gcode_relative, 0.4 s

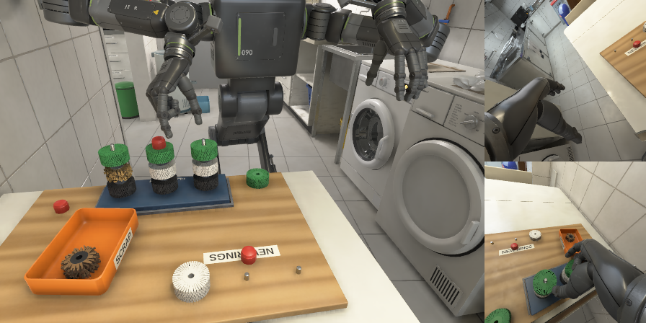R 461 -259 195, 25 23 -94, 68 -73 0, 47, tips 15 4 124, 15 90 125, 6 43 70, -10 41 61, -22 40 55. L 481 185 259, 0 0 -100, -100 0 0, 96, tips 15 12 123, 21 -106 124, 4 -106 125, -13 -107 122, -28 -104 102. Base. Camera 1025 -252 421, -85 18 -49, 20 98 1

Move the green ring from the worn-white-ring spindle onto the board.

T1 G91 G1 X-5.6 Y-86.7 Z-0.8 A0.1 B-0.1 C19.0 S48.0
T1 M100 (middle) 0.0 0.6 1.4
T1 M100 (ring) 0.0 0.1 0.9
T1 M100 (little) -0.2 -0.3 1.2
T2 G91 G1 X-0.4 Y-1.4 Z0.4
